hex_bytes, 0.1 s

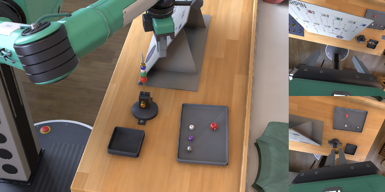R 19 804 1002, 1 100 0, 18 0 -98, 13. L -29 681 1262, 0 100 0, -16 0 -99, 110. Camera 1901, -2 70 72, 100 3 0

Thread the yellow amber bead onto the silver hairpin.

7497B07C1800800800E9F800800800800800800000
